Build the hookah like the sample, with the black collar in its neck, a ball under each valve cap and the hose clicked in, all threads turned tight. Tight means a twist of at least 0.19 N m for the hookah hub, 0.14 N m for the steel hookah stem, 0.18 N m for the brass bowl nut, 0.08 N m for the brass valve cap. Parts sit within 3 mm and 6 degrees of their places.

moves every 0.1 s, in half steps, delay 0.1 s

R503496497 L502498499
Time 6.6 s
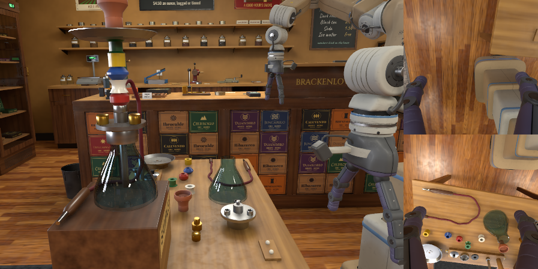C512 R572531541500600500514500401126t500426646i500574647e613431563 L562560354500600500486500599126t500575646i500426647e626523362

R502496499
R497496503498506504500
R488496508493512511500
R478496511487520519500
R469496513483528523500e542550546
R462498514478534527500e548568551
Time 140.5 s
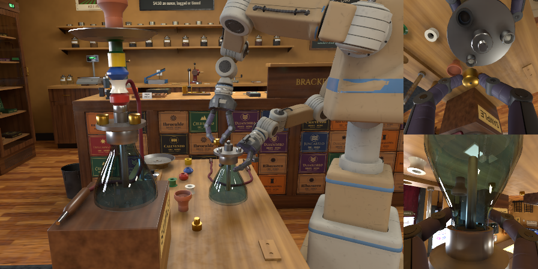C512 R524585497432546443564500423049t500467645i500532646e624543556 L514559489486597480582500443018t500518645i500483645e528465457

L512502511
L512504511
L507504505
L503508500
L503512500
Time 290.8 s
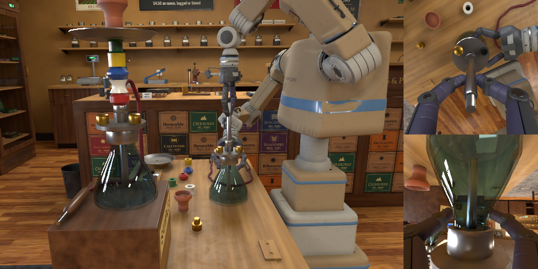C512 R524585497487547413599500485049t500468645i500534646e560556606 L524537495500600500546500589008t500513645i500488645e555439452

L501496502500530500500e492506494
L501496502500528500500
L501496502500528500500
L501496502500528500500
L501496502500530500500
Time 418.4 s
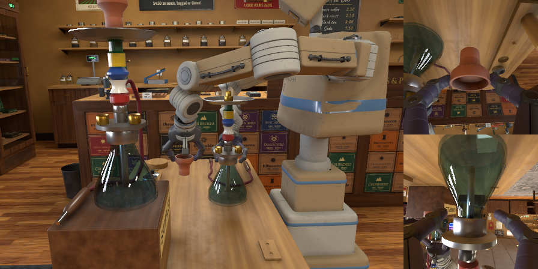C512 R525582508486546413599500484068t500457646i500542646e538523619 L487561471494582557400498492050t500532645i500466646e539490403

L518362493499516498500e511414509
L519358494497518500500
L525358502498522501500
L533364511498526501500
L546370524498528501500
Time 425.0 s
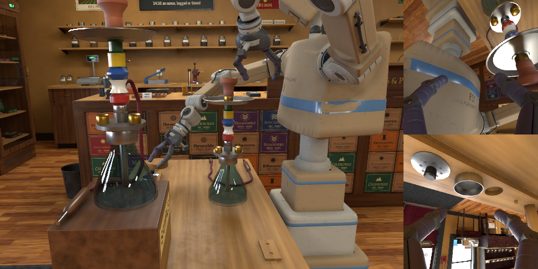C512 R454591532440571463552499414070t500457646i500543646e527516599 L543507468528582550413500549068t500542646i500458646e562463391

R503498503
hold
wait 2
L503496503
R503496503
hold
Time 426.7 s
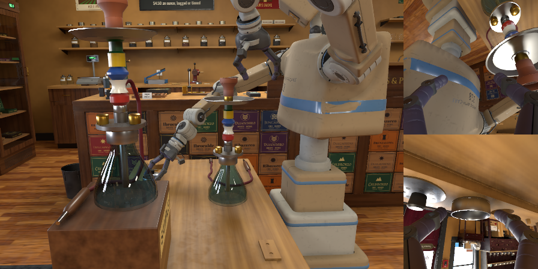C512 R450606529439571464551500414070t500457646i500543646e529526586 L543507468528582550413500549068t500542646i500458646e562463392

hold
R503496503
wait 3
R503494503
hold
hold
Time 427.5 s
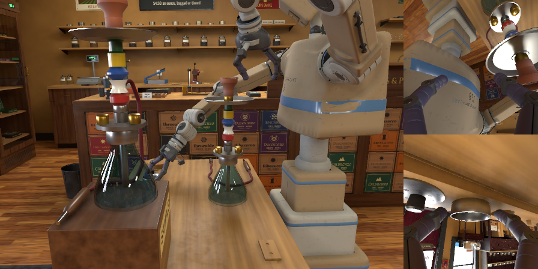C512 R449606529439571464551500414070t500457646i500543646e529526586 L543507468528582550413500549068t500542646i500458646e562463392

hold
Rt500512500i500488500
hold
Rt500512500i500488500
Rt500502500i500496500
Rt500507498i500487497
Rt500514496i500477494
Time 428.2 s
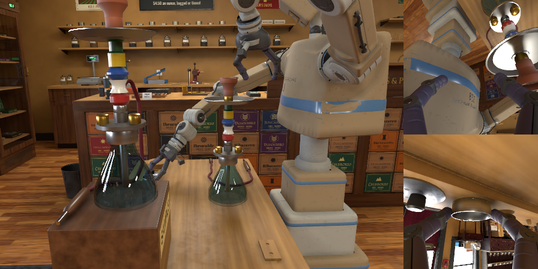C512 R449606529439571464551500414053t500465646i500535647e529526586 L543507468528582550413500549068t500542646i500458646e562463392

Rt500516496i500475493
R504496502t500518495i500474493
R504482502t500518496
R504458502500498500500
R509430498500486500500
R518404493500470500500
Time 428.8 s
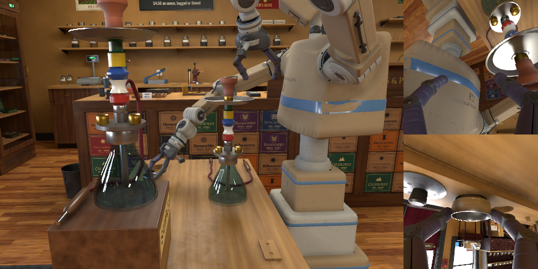C512 R450601529440571463552500415051t500467646i500534646e528522591 L543507468528582550413500549068t500542646i500458646e562463392

R529386488500456500500e485418550
R538376483499450498500
R543374479499450498500
R547376475499450498500
R550378476500452500500
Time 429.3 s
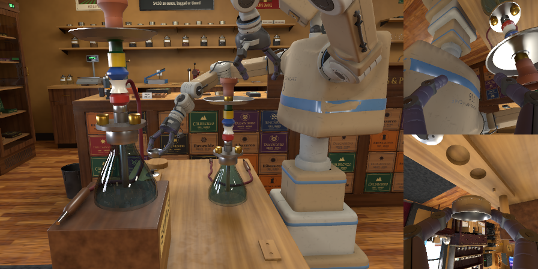C512 R458572525458571443580500440051t500467646i500534646e526501603 L543507468528582550413500549068t500542646i500458646e562463392

R552380474500454500500
R555382472500454497500
R558382472500454497500
R559382471500456500500
R562384468500456500500e509426471
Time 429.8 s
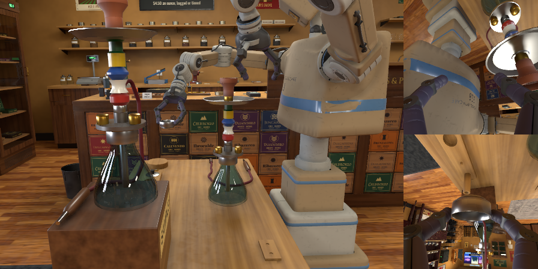C512 R472542517484571431597500477051t500467646i500534646e527482603 L543507468529582550413500549068t500542646i500458646e562462392

R566388467499454498500
R571388466499454498500
R575396465499454498500
R580400464499452498500
R588406462499450498500
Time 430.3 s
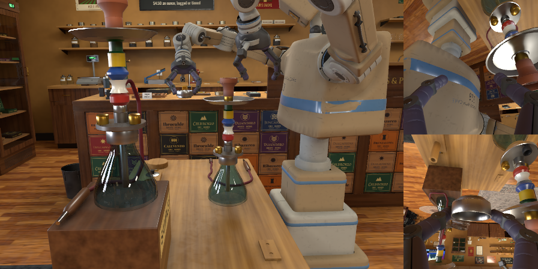C512 R490515509511571430599500516051t500467646i500534646e531466594 L543507468528582550413500549068t500542646i500458646e562463392

R597416457500450500500
R604434456500450500500
R604454459500450500500
R592476466500456500500
R566496476499470498500
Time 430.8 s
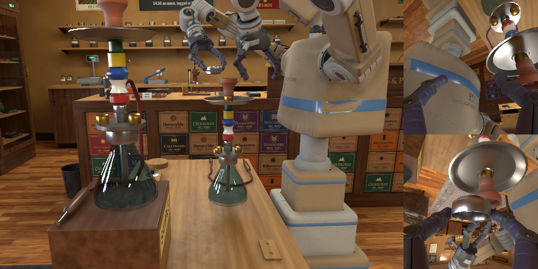C512 R516498498539571442583500556051t500467646i500534646e536456580 L543507468528582550413500549068t500542646i500458646e562463392

R539506488499484498500
R519504497499492498500
hold
hold
hold
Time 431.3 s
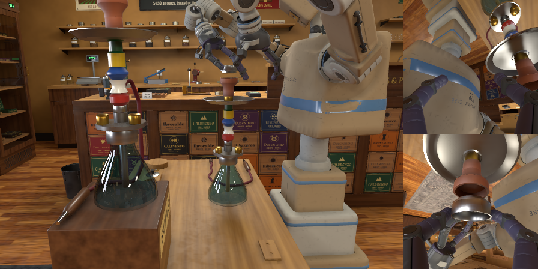C512 R522499495546571446576500565051t500467646i500534646e536456578 L543507468528582550413500549068t500542646i500458646e562463392

hold
R503500503
hold
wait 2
R503500500
R503504500
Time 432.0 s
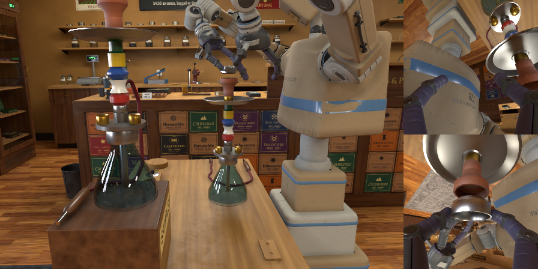C512 R522500495546571446576500565051t500467646i500534646e536457578 L543507468528582550413500549068t500542646i500458646e562463392

R501510502
R503514503
R503518503
R503518503
R503510503
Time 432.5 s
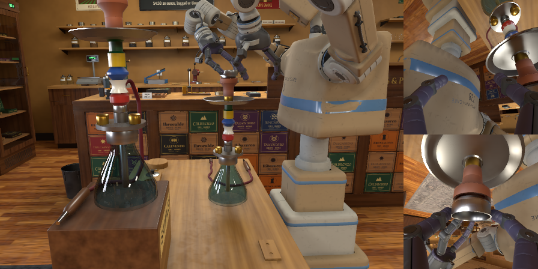C512 R522504495546570446576500565051t500467646i500534646e534459579 L543507468528582550413500549068t500542646i500458646e562463392

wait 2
Rt500513497i500480496
Rt500504499i500493499
Rt500499500i500501500
Rt500497500i500503500
Rt500495500i500505500
Rt500492500i500507500
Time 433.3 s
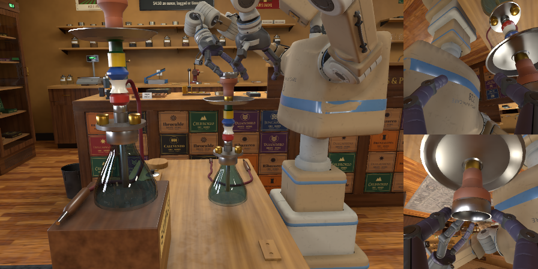C512 R522504495546571446576500565056t500464646i500537646e534459579 L543507468528582550413500549068t500542646i500458646e562463392

Rt500494500i500505500
hold
hold
hold
R496472511
R485452523501504502500
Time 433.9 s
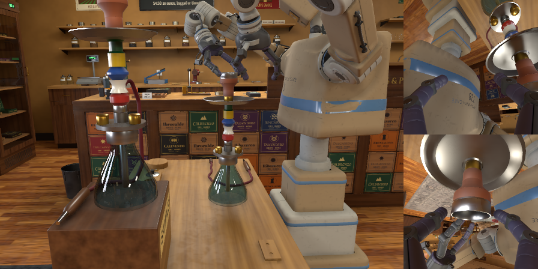C512 R522504495546571446576500565068t500457646i500542646e535458579 L543507468528582550413500549068t500542646i500458646e562463392

R465460543501528502500
R444490561500554500500
R432534571499566498500
R429570571500564500500
R429592565502564499500
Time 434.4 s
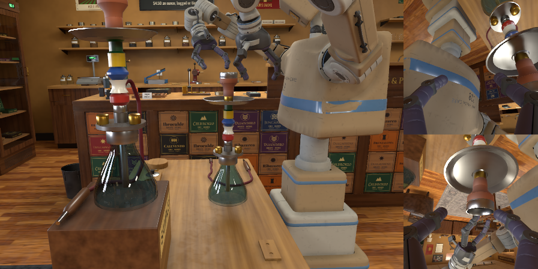C512 R508503508523571433595499532068t500457646i500542646e534462600 L543506468528582550413500549068t500542646i500458646e562463392

R435596556502558499500e495560575
R438600553500556500500e498556557
R438602553501554502500
R438606553501554502500
R438608550500554500500
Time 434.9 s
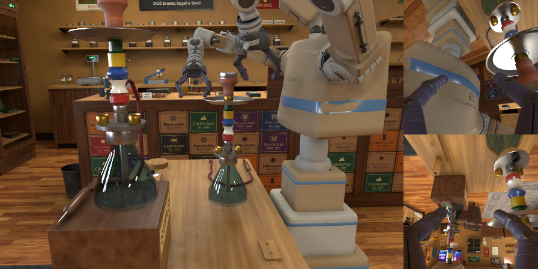C512 R490529522489571431598498482068t500457646i500542646e533478616 L543506468528582550413500549068t500542646i500458646e562463392

R439606549500554500500
R439606549501554502500
R439608549501554502500e492560499
R440608546501554502500
R441608545501554502500
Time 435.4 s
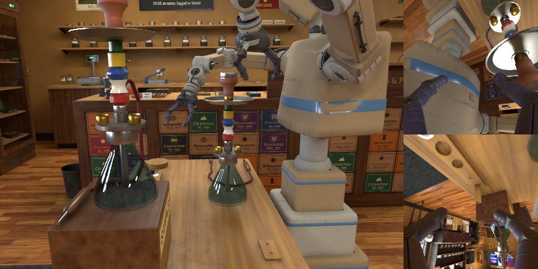C512 R473558535459571444579498439068t500457646i500542646e532494618 L543506468528582550413500549068t500542646i500458646e562463392

R441610545501554502500
R443606544501554504500
R447594540501550504500
R459576532501540504500e492552460
R471552522501528504500e493534464
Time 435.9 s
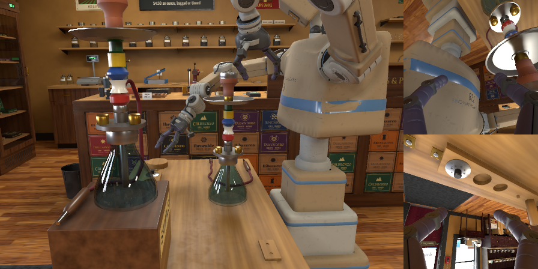C512 R457585547437571469544499410068t500457646i500542646e530511611 L543506468528582550413500549068t500542646i500458646e562463392

R485524510500516503500
hold
R500498500
hold
R502500499t500506500i500494500
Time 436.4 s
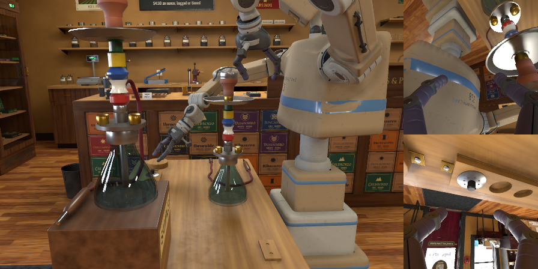C512 R454590549434571475535499406068t500457646i500542646e529513608 L543506468528582550413500549068t500542646i500458646e562463392

R496512498t500512500i500488500
R492528497t500512500i500488500
R490540495t500512500i500488500
R488544495501500502500t500511500i500488500
R488538495t500503499i500496499
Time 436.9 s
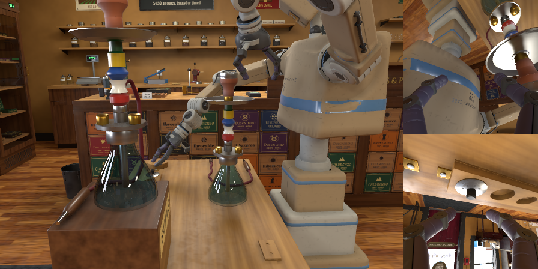C512 R452599548434571475535500406036t500474646i500527647e529519603 L543507468528582550413500549068t500542646i500458646e562463392

R492530497t500508498i500488497
R496524498500500500500t500501500i500498500
R499518498t500507499i500490498
R499508498t500500502i500501502
Rt500504499i500494498
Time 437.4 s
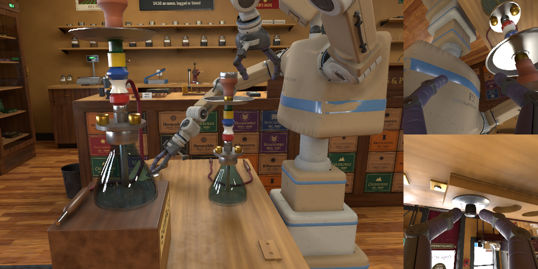C512 R450605547434571475535500406020t500480645i500517645e530524598 L543507468528582550413500549068t500542646i500458646e562463392

Rt500498501i500504502
Ri500503501
Rt500503501i500499502
hold
Ri500495500
Rt500505500i500494500
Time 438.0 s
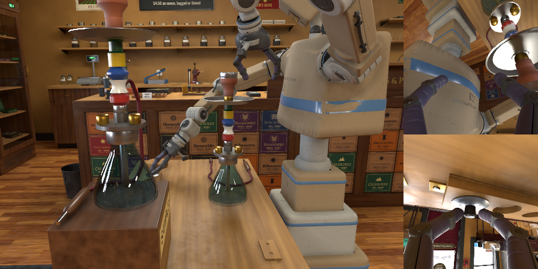C512 R450605547434571475535500406017t500483646i500517647e530524598 L543507468528582550413500549068t500542646i500458646e562463392

Rt500505500i500494500
Rt500501499i500498499
Rt500505497i500491496
Rt500510495i500484492
Rt500513494i500481491
hold
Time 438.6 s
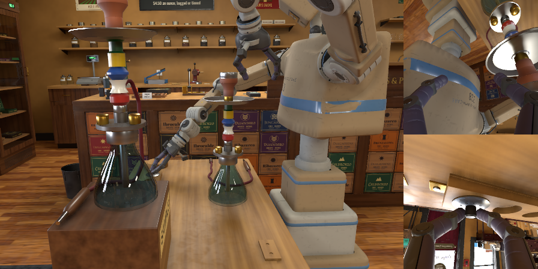C512 R450605547434571475535500406012t500485645i500514646e530524598 L543507468528582550413500549068t500542646i500458646e562463392

R503492503
R504470502500498500500t500512495
R506442498500492500500
R517408489500478500500
R528388484500462500500e494420552
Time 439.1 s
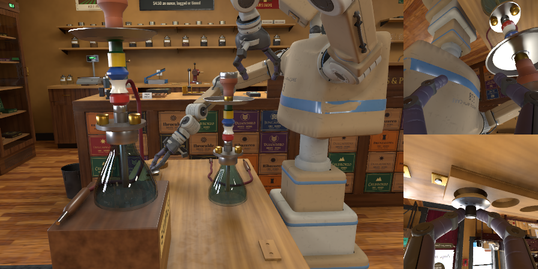C512 R450600546434571474537500407011t500486645i500514646e529520601 L543507468528582550413500549068t500542646i500458646e562463392

R540376476500454500500
R546374471499452498500
R551372464499452498500
R554374462500452500500
R556378460500454500500e508424512 Le497500503
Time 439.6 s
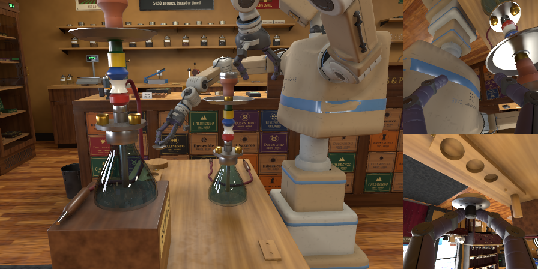C512 R461567538450570450571500430011t500486645i500514646e530496615 L543506468528582550413500549068t500542646i500458646e562463392

R560374459500454500500
R562378458500456497500
R563378457500456497500
R565382456499456498500
R566384454500456500500
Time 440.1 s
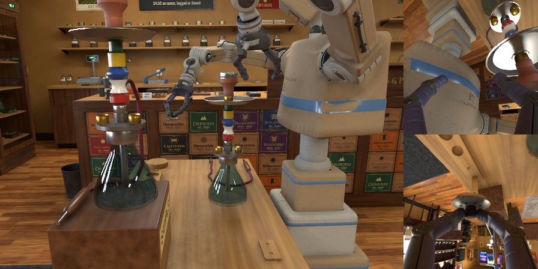C512 R477536528473571435592500461011t500486645i500514646e533478616 L543506468529582550413500549068t500542646i500458646e562463392

R569382452500454500500
R569386449499454498500e508434457
R571392448499454498500
R577394445499452498500
R584404442499450498500
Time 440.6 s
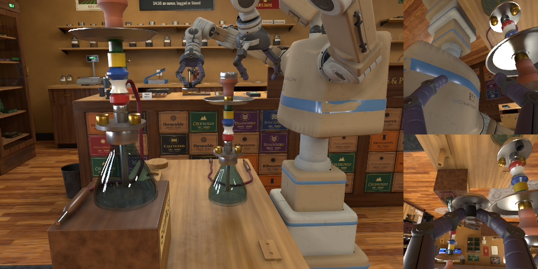C512 R493511516497571429600500496011t500486645i500514646e535465608 L543506468528582550413500549068t500542646i500458646e562463392

R590416436499448498500
R595438432500448500500
R592464435500450500500
R574492448500460500500
R551508467500474500500
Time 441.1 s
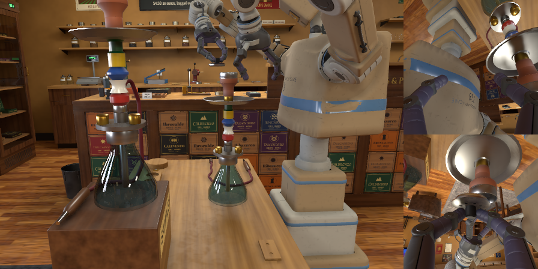C512 R518493498531571437590500544011t500486645i500514646e537454587 L543507468528582550413500549068t500542646i500458646e562463392

R524510488500488500500
hold
hold
hold
R503500503
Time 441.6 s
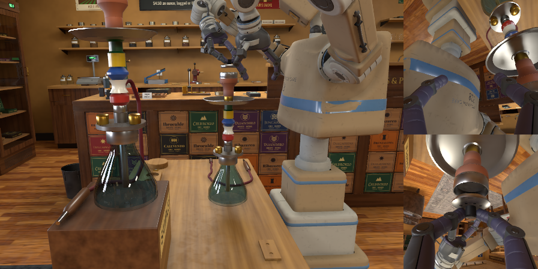C512 R523494495536571440586500551011t500486645i500514646e537454585 L543507468528582550413500549068t500542646i500458646e562463392

R503504503497500500500
R503510503
R503514503
R503516503
R503516503
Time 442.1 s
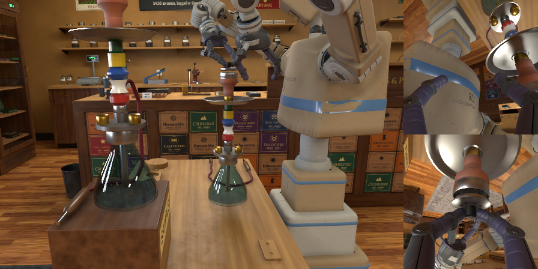C512 R523498495537570439586500551011t500486645i500514646e535457586 L543507468528582550413500549068t500542646i500458646e562463392

R503510503
hold
R504498502
hold
Rt500509497i500486495
R503498503t500503499i500495498
Rt500499500i500501500
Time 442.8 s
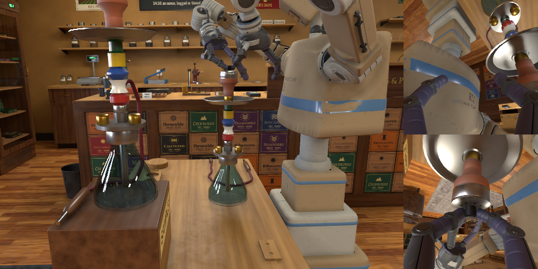C512 R523499495536570439586500551012t500485645i500514646e535457587 L543507468528582550413500549068t500542646i500458646e562463392

Rt500497500i500503500
Rt500496500i500504500
hold
Ri500503500
Rt500499500i500502500
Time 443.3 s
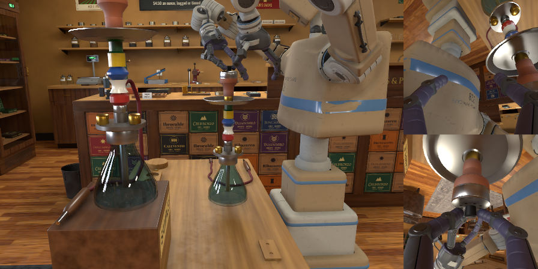C512 R523499495536570439586500551022t500480646i500519646e535457587 L543507468528582550413500549068t500542646i500458646e562463392

Rt500499500i500502500
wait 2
Rt500499500
hold
R503494503t500495500i500505500
R499476511
R494454521
R494438536
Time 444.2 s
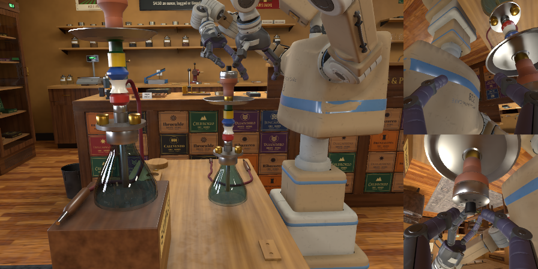C512 R522495497536570439586500551032t500475646i500524646e536455587 L543507468528582550413500549068t500542646i500458646e562463392

R495434546
R499446545
R501460536
R503478521
hold
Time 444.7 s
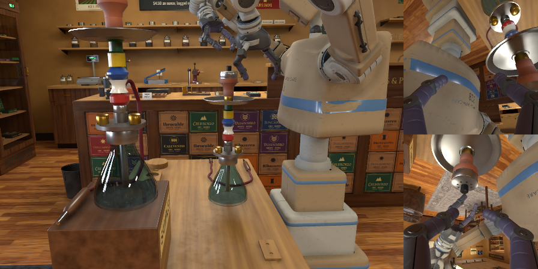C512 R521483506536570439586500551033t500475646i500525646e541450591 L543507468528582550413500549068t500542646i500458646e562463392

hold
hold
B499503498
B498511492
B495523483
B493535473
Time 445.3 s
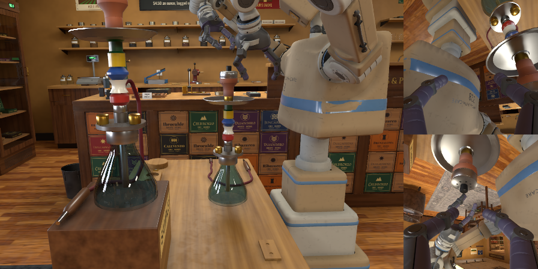C512 R521483505536570438587500550033t500475646i500525646e544449588 L543506467529582549414501550068t500542646i500458646e560463388

B491544466
B490551461
B489556458
B489556457
B489555458
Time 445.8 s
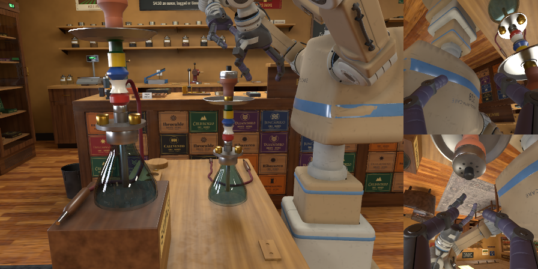C512 R525483490527570434592500538033t500475646i500525646e559449570 L542506449535582545421500561068t500542646i500458646e548463370

B489551462
B491544467
B493533475
B495522483
B498510493
